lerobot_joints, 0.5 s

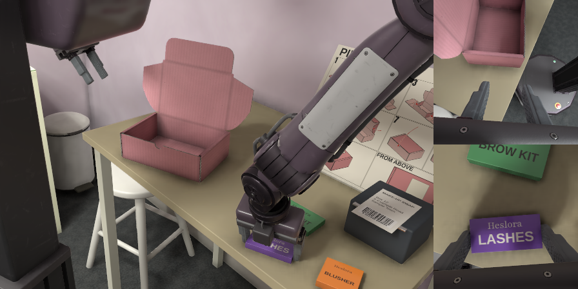R joints -33 80 -53 115 22 -28 72, 184 -346 15, 38 1 -93, 2 -100 0, 93. L joints 42 79 -68 111 -52 18 27, 370 228 188, -1 -62 -79, -100 1 0, 44. Torso joints 920. Base. Camera -423 -503 551, 80 38 -47, 45 -89 5
{"right_j1.pos": -33.5, "right_j2.pos": 80.0, "right_j3.pos": -53.3, "right_j4.pos": 114.6, "right_j5.pos": 21.9, "right_j6.pos": -28.4, "right_j7.pos": 71.9, "right_grip.pos": 85, "left_j1.pos": 42.5, "left_j2.pos": 78.5, "left_j3.pos": -68.4, "left_j4.pos": 110.7, "left_j5.pos": -52.0, "left_j6.pos": 17.6, "left_j7.pos": 27.0, "left_grip.pos": 40, "t1.pos": 920.2, "forward.pos": 0.0, "left.pos": 0.0, "turn_left.pos": 0.0}

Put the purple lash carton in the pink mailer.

{"right_j1.pos": -35.8, "right_j2.pos": 91.0, "right_j3.pos": -53.9, "right_j4.pos": 124.4, "right_j5.pos": 25.7, "right_j6.pos": -30.8, "right_j7.pos": 75.8, "right_grip.pos": 82, "left_j1.pos": 42.5, "left_j2.pos": 78.5, "left_j3.pos": -68.4, "left_j4.pos": 110.6, "left_j5.pos": -52.1, "left_j6.pos": 17.6, "left_j7.pos": 26.9, "left_grip.pos": 40, "t1.pos": 920.3, "forward.pos": -0.1, "left.pos": 0.0, "turn_left.pos": 0.0}
